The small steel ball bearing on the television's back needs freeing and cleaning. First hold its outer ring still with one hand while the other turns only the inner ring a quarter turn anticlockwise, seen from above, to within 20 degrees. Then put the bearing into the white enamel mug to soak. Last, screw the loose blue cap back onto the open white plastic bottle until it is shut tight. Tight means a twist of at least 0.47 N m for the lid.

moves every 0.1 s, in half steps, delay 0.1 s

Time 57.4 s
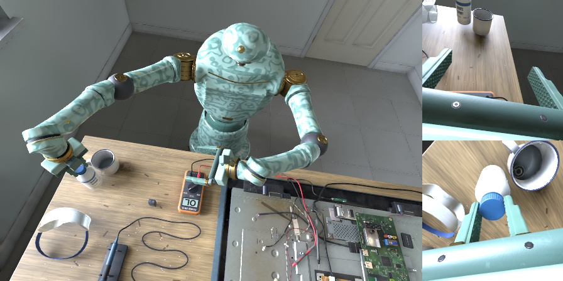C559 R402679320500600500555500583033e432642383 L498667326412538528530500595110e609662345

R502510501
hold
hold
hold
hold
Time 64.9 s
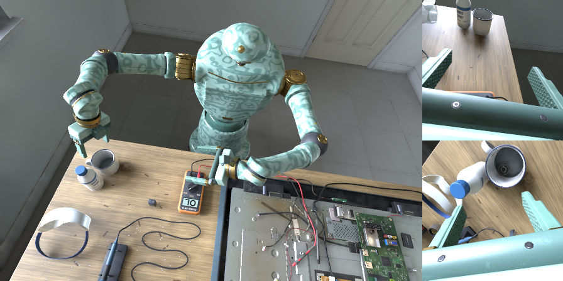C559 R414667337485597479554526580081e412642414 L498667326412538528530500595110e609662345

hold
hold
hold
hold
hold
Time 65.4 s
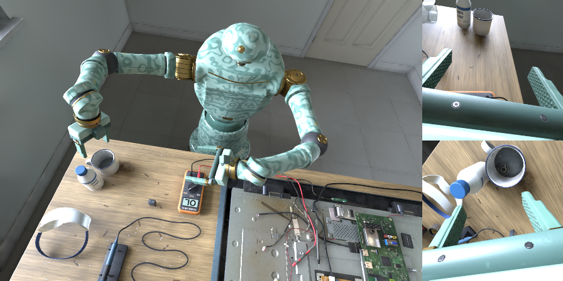C559 R414667337485597479554526580081e412642414 L498667326412538528530500595110e609662345

done
